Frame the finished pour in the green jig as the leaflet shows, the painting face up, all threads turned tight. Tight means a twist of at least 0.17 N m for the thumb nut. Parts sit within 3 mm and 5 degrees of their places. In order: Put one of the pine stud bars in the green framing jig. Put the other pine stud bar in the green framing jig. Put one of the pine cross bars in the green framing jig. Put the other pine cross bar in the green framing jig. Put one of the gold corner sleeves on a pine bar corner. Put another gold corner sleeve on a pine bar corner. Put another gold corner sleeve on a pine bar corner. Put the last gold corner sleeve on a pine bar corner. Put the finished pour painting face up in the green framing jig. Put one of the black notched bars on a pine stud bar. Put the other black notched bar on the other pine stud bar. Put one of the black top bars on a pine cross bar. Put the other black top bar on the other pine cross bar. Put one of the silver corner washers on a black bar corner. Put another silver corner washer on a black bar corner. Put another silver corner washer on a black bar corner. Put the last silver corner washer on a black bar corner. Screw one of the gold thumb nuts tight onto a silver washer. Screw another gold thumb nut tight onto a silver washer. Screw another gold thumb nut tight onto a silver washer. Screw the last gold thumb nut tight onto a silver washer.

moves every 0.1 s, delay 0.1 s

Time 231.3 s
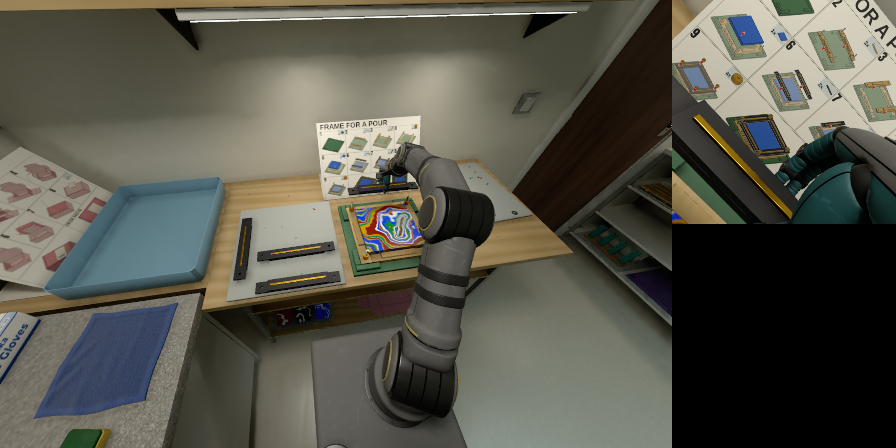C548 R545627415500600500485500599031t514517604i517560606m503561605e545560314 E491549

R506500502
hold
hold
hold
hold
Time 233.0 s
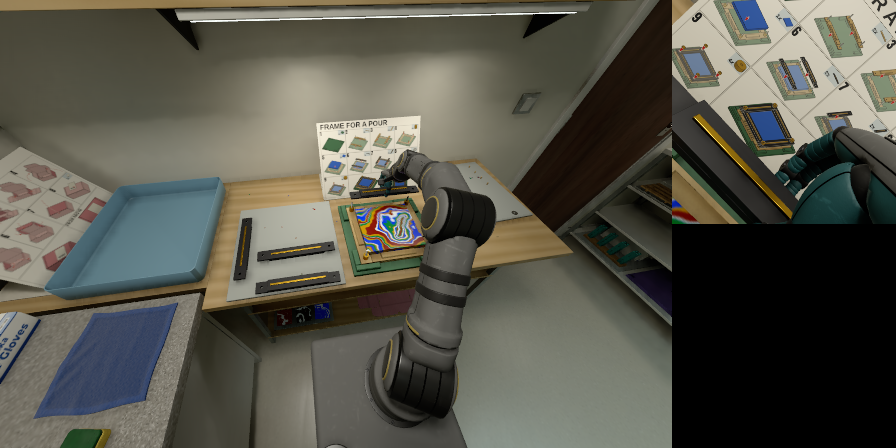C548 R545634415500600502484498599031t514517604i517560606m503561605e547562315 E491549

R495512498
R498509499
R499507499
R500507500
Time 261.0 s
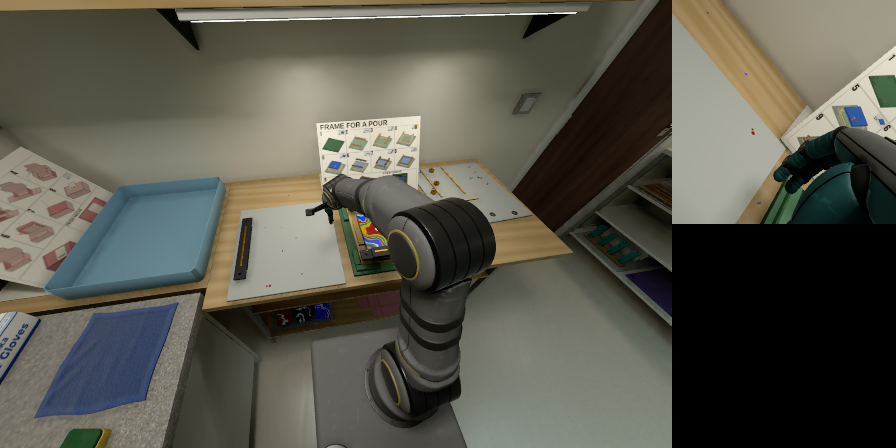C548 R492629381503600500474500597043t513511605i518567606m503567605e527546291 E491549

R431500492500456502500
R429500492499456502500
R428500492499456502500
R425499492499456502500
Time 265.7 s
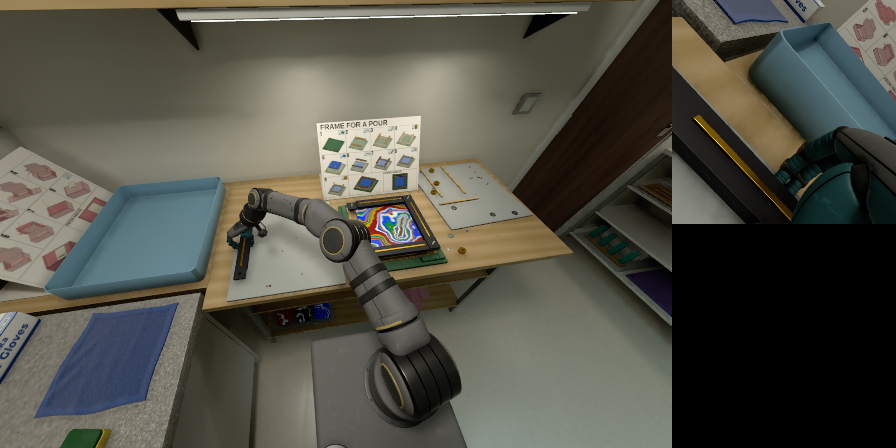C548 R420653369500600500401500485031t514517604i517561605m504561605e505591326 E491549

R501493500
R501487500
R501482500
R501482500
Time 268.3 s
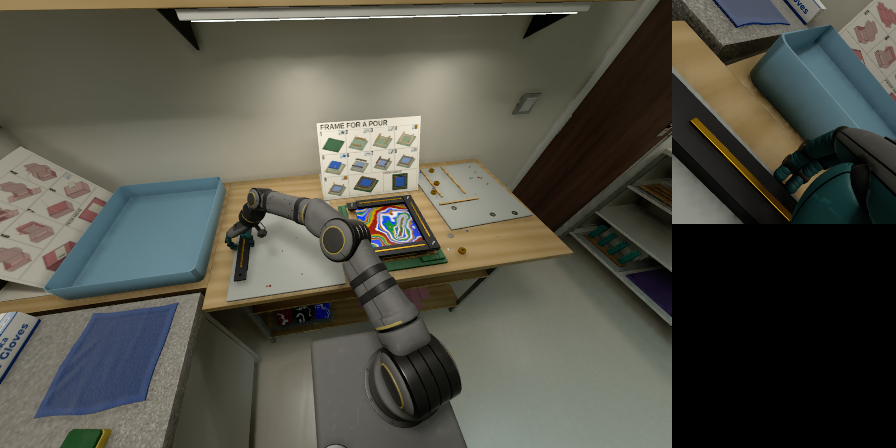C548 R420653368500600500401500484042t513512605i518567605m504567605e505590326 E491549

hold
hold
Rt501506500i500494500m500494500
hold
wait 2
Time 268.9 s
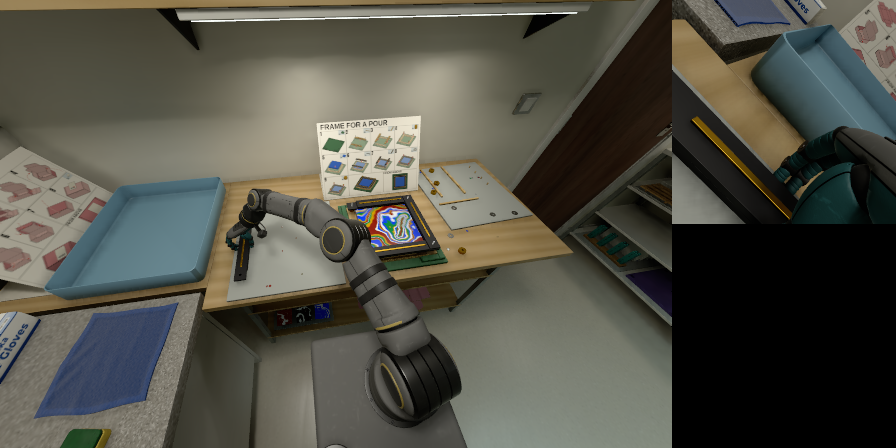C548 R420654368500600500401500484034t513516605i518563605m504562605e505590326 E491549

Rt500504499i500498500m499498499
Rt500506499i499497500m499497499
Rt500507498i499496500m499496499
Rt500508498i499495499m500496499
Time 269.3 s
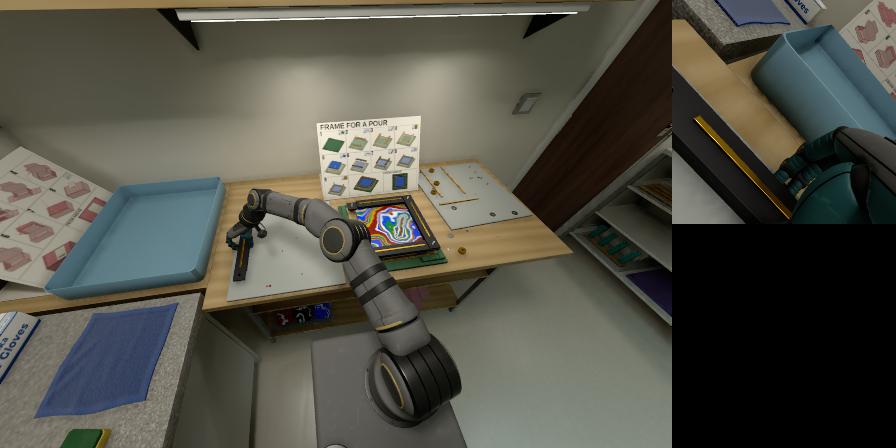C548 R420654368500600500401500484032t514516605i518562606m503562605e505590326 E491549

Rt500509498
Ri501494498m502495499
hold
hold
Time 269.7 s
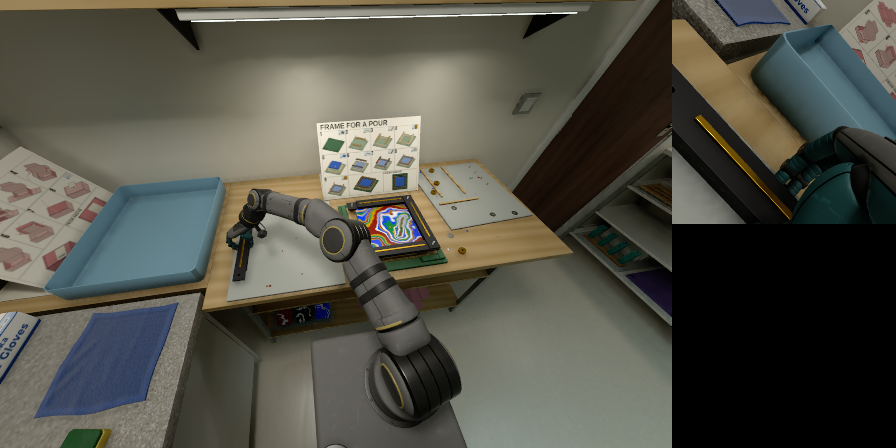C548 R420654368500600500401500484031t513517604i518561605m504561605e505590326 E491549

R501493500
R501488500
R501483500
R501482500
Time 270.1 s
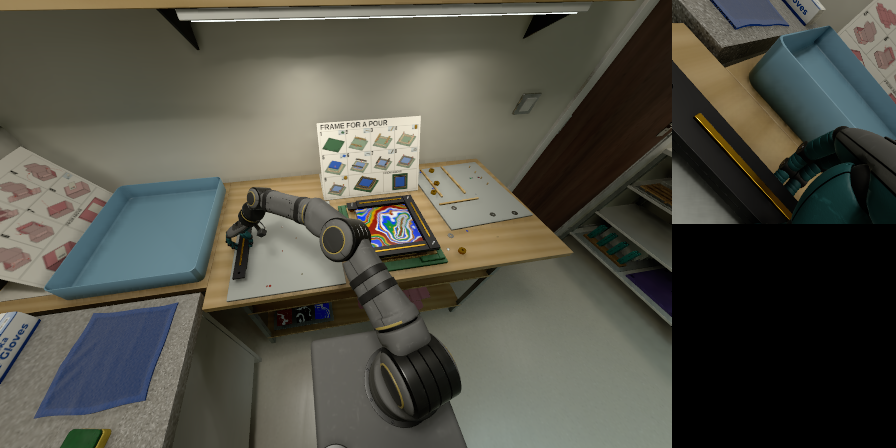C548 R420651368500600500401500484031t513516604i518561605m505561605e505589326 E491549

R501486500
R501491500
hold
hold
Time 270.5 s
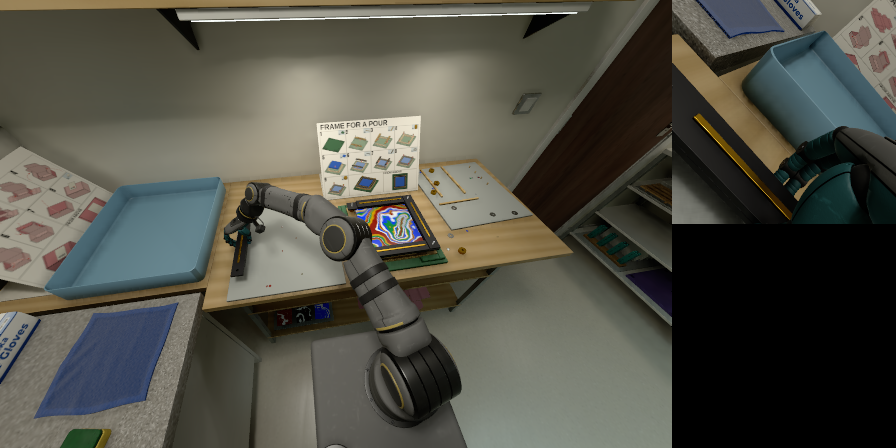C548 R420648368500600500401500484031t513516604i518561605m505561605e505588325 E491549

hold
hold
R501483500
R503466501
R511444502
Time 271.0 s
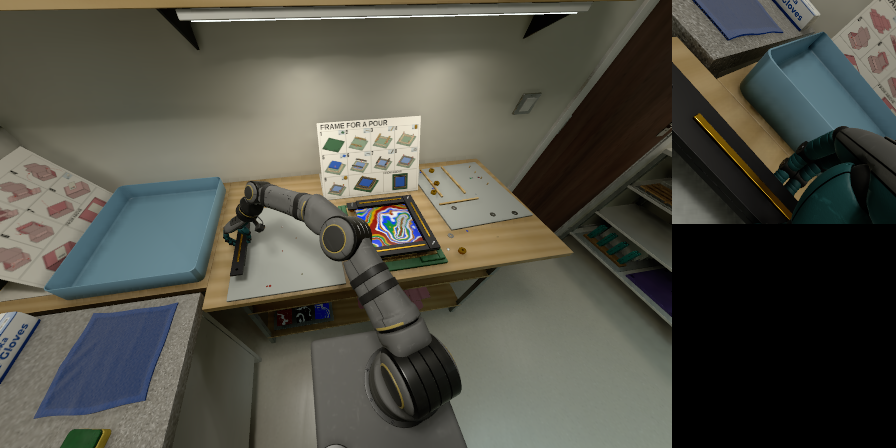C548 R420645368500600500401500484031t513516604i518561605m505561605e505588325 E491549

R523435504
R544443508e535466498
R564461512e551465500
R579481515
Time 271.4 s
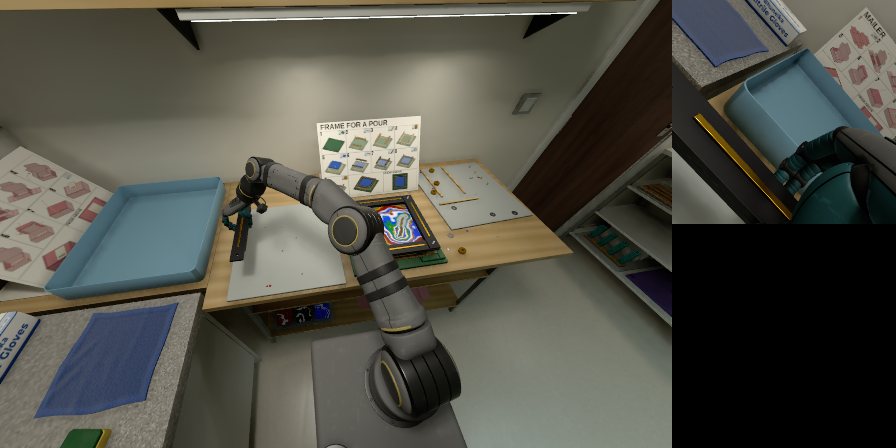C548 R428627370500600500401500484031t513516604i518561605m505561605e510579324 E491549

R586493516
R588500517
R589503516
R589504517
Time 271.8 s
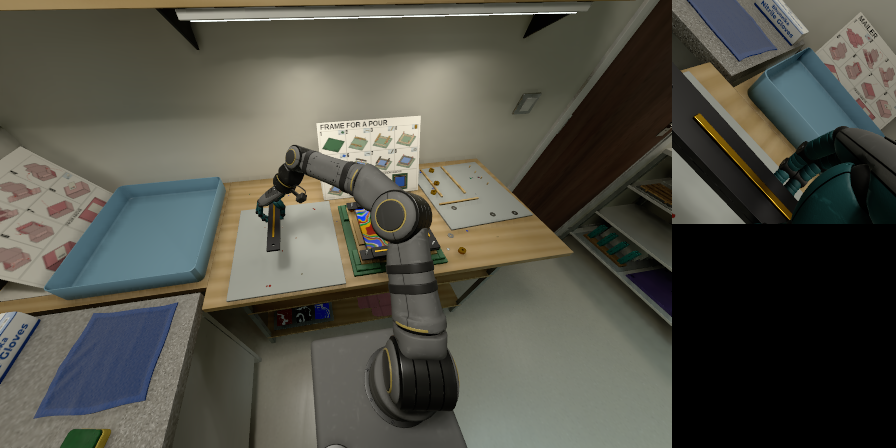C548 R458624375499600500401499484031t513516604i518561605m505561605e533568322 E491549

R590504517
R589504517
R589504517
R588504516
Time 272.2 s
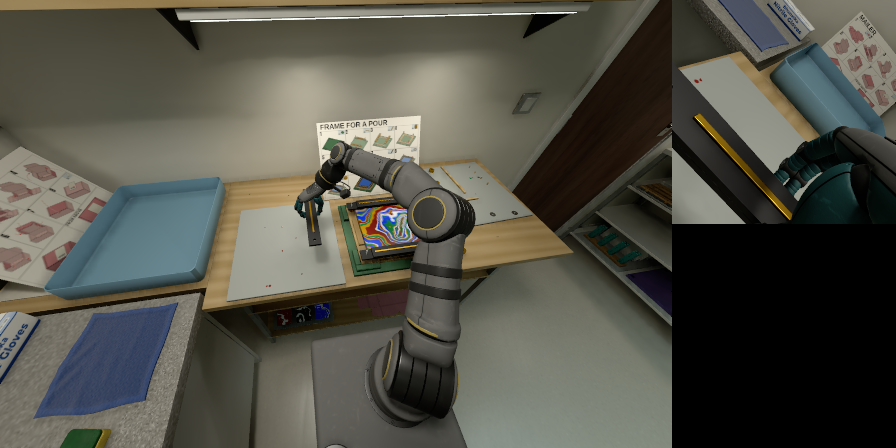C548 R483626380499600500401499484031t513516604i518561605m505561605e544566320 E491549

R586503516500501499500
R576503514
R562502512
R540501507
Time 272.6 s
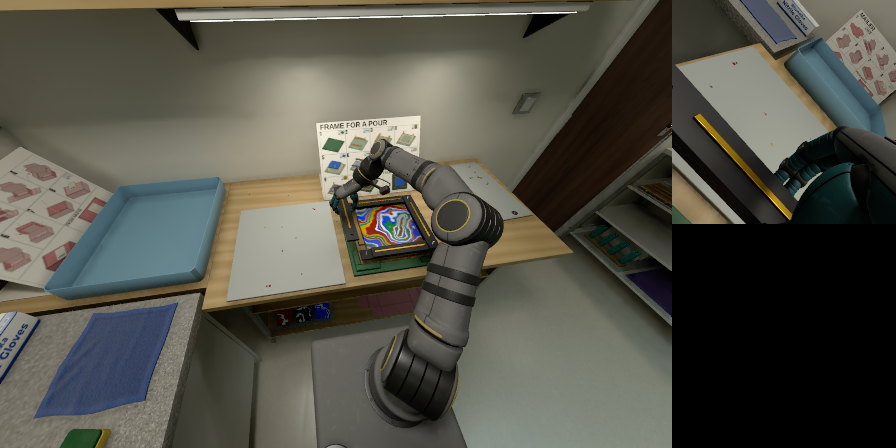C548 R510627385500600500401500485031t513516604i518561605m505561605e555567317 E491549

R521500504
hold
hold
R501500500
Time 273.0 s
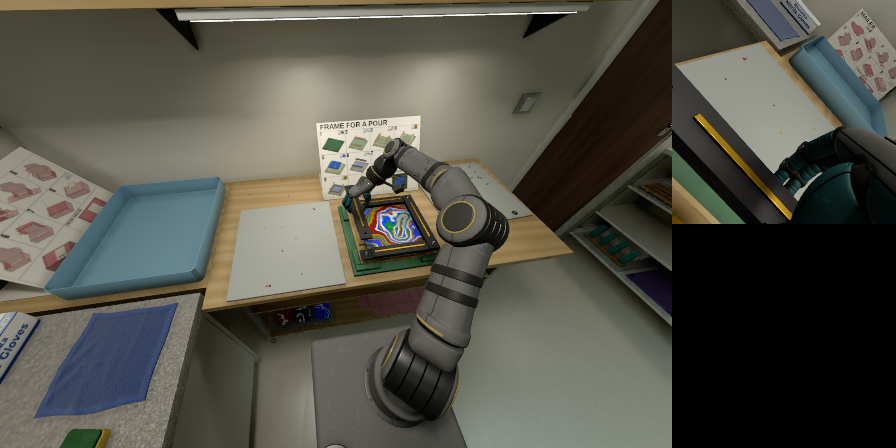C548 R517627386500600500401500485031t513516604i518561605m505561605e558569317 E491549

hold
R501505498
R503513495501500501500
R504522492502500502500
R506527490503500502500
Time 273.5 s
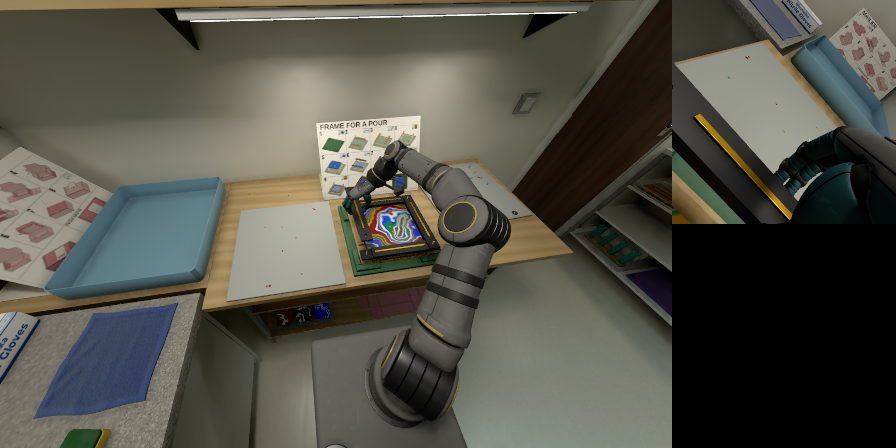C548 R518630385499600501401500485031t513516604i518561605m505561605e559569316 E491549

R505527490503500502500
R505523491
R503517494502500501500
R502511497
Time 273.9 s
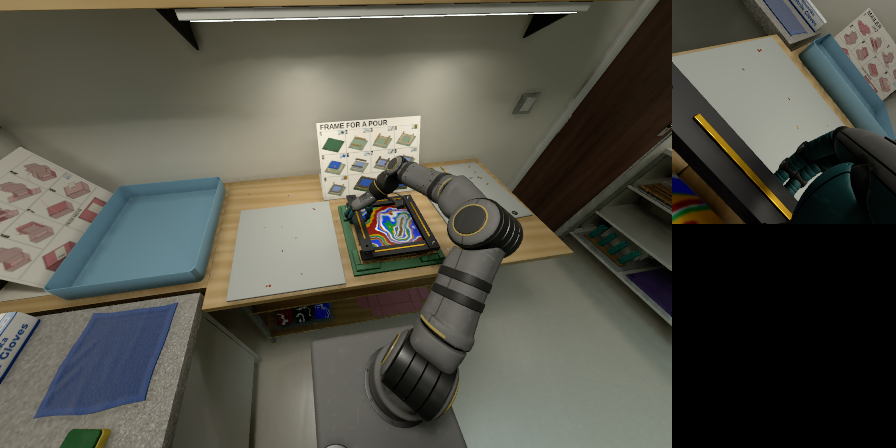C548 R519638382498600504401498485031t513516604i518561605m505561605e562569315 E491549

R501508499
R500506500
R500507500
R499509499
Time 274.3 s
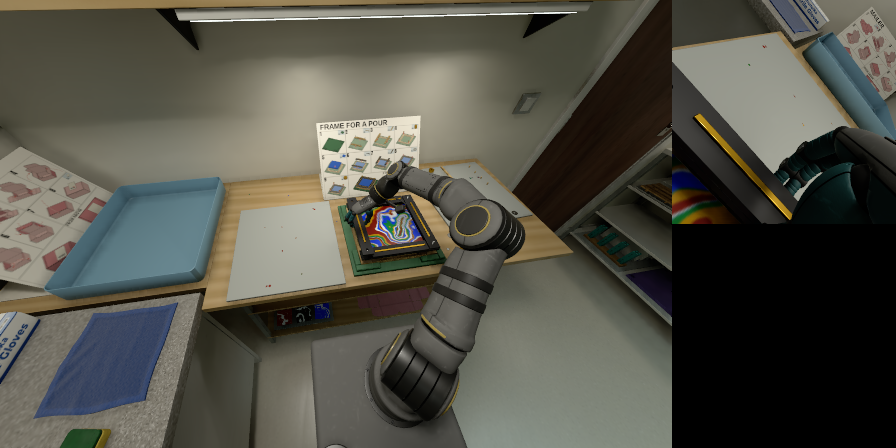C548 R519641382497600505401498485031t513516604i518561605m505561605e563570315 E491549

R499511499
R499511500
R500508501
hold
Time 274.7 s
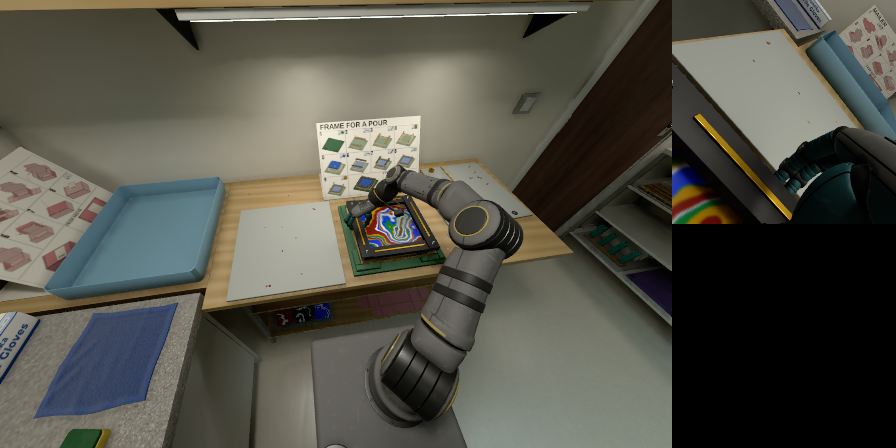C548 R519645382497600505401498485031t513516604i518560605m505561605e563571316 E491549

R500502500
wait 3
Rt499501500i500500501m499500500
R500501500t501500500i500499500m500499500
Rt500499500i500501500m500501500
Rt500499500i500501500m501502500
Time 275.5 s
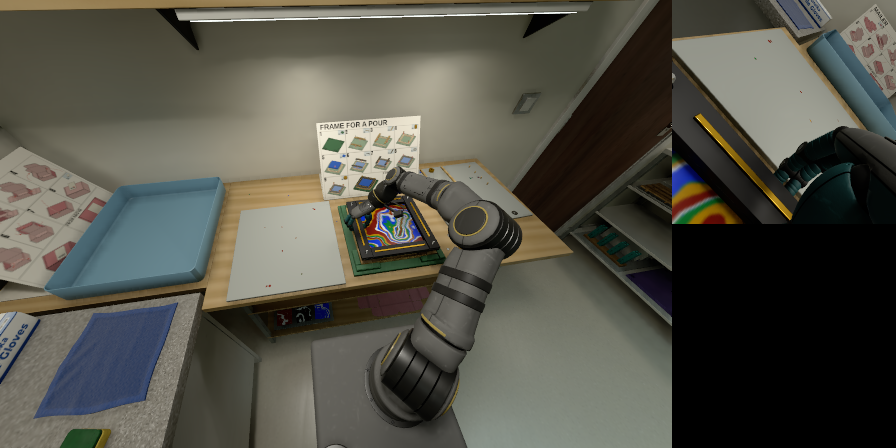C548 R519645382497600505401498485033t513515604i518561605m504561605e563571316 E491549

Rt500498500i500503500m500503500
R501497500t500497500i500503500m500503500
R500483500t500496500i500503500m500503500
R500467500t500497500i500502500m500503500e499490492
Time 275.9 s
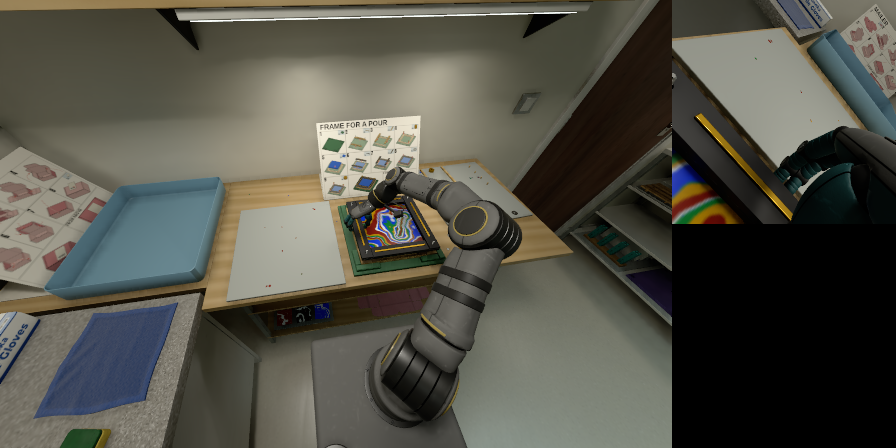C548 R519644382497600505401498485039t513512604i518564605m504565605e563571315 E491549

R500454500t500499500i500502500
R500452500m499502500
R500464500i499502500
hold
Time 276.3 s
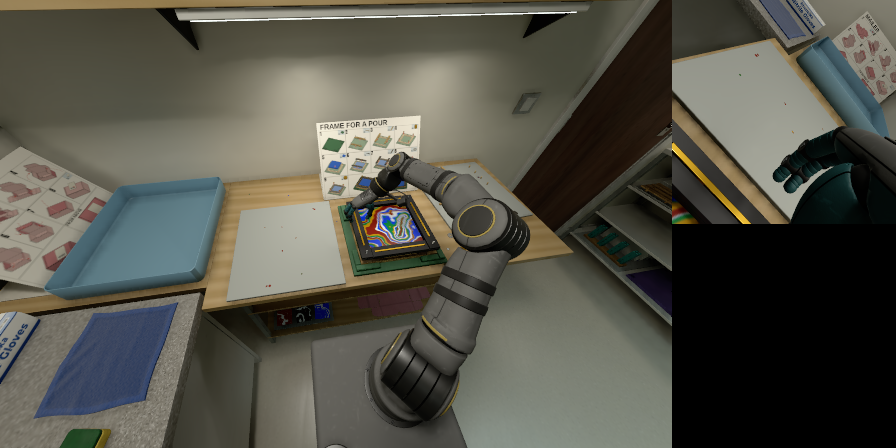C548 R519630382498600505401498485043t513511604i518566605m504567606e562566312 E491549

hold
hold
hold
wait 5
B501498500
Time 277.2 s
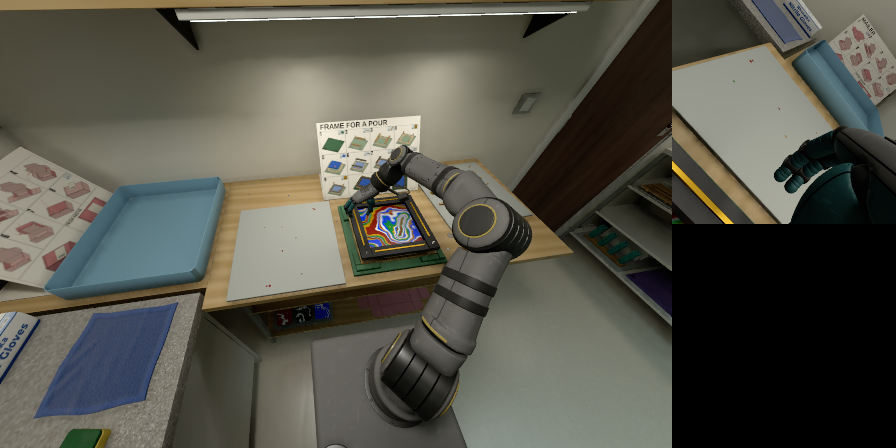C548 R519628382497600505401498485043t513511604i517567605m504567606e562566312 E491549

B502490500
B504479500
B507468501
B509458501
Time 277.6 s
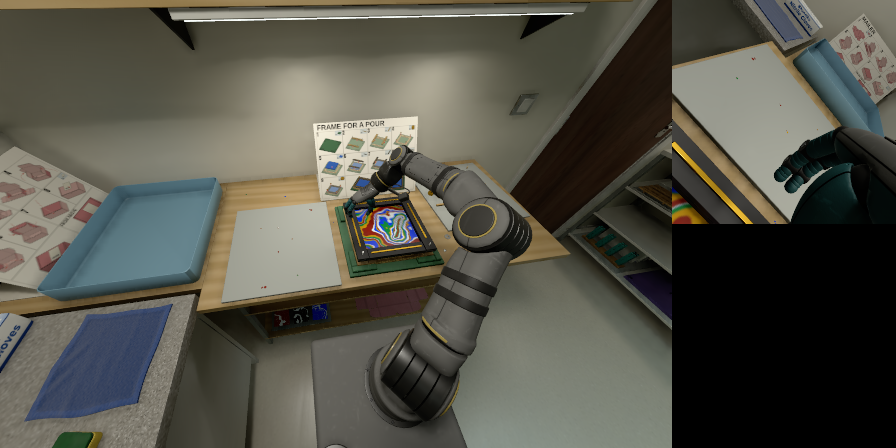C548 R519628382498600505401498485043t513511604i517567605m504567606e561566312 E491549

B511449501
R501500501 B512443501
B514438501
B515434501
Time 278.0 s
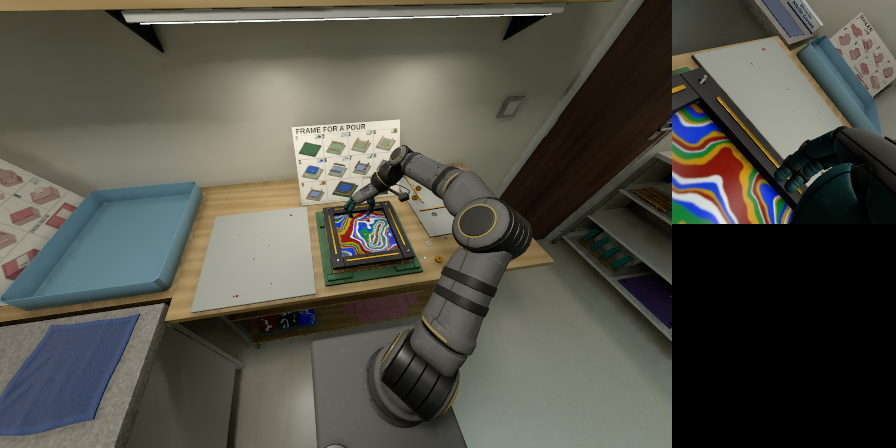C548 R519628382498600505401498485043t513511604i517567605m504567606e562566312 E491549

B515432501
B514433502
B514436502
B513441501
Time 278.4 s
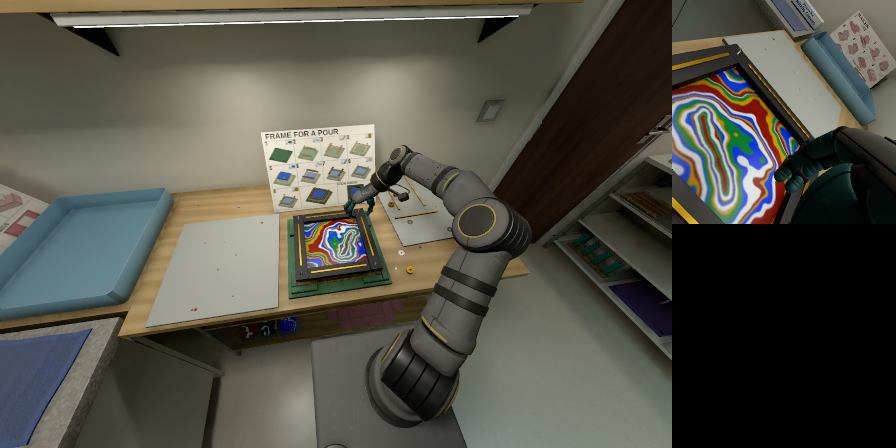C548 R519628382497600505401498485043t513511604i517567605m504567606e561566312 E491549

B511447501
B510455501
B508464501
B506475500
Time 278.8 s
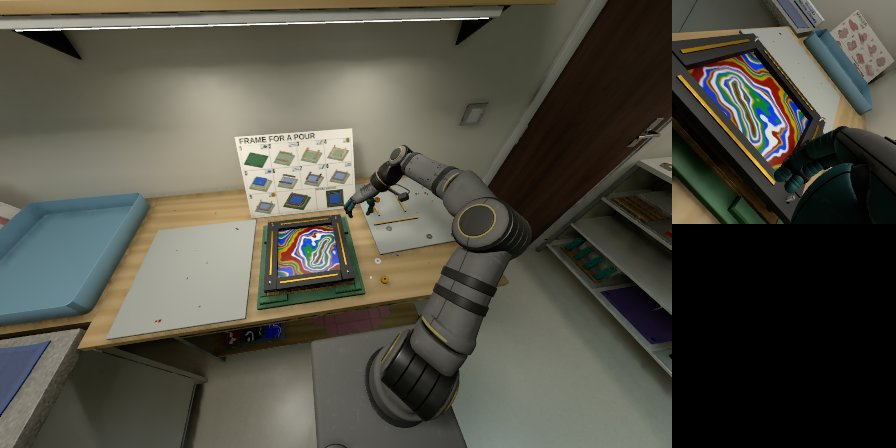C548 R519628382497600505401498485043t513511604i517567605m504567606e559566311 E491549

B503486500
hold
hold
hold
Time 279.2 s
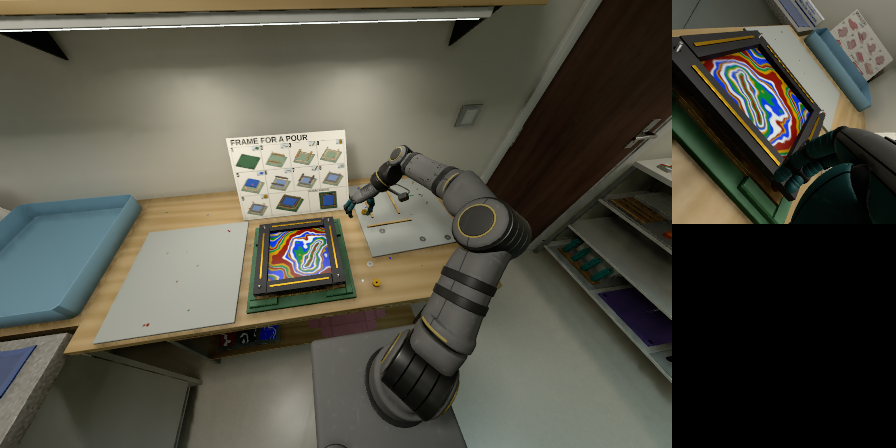C548 R519628382497600505401498485043t513511604i517567605m504567606e561566312 E491549

hold
hold
Ri500501500
Rt499496501i499506501m500493498
Rt499488501i497514501m500480485
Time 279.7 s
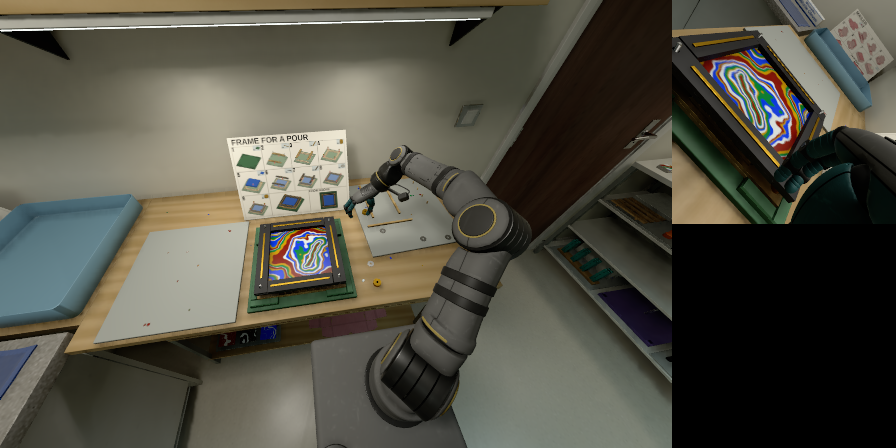C548 R519628382497600505401498485043t513511604i517567605m504567605e562566312 E491549

Rt500482499i496518499m501472470
Rt500482498i496516497m502479464
Ri498509498m501488474
hold
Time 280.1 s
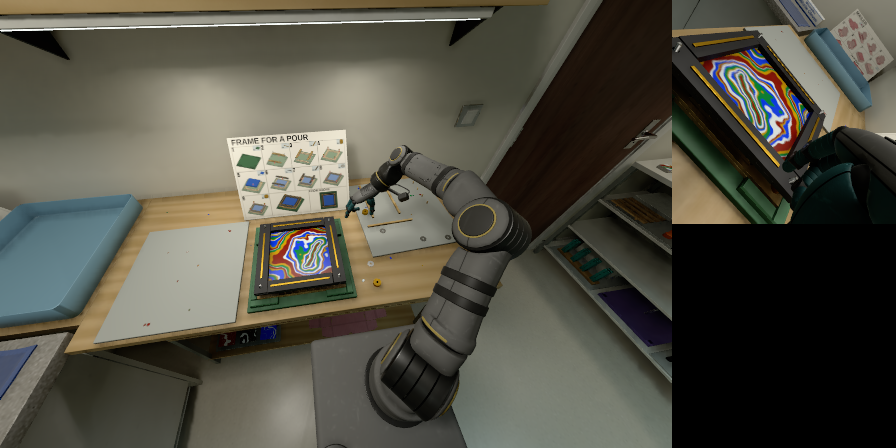C548 R519628382497600505401498485054t513495604i514584605m504540579e562566312 E491549

Rm500498494
Rm500499495
R506499502t500508501i499496501
R518499505t500512497i499491499
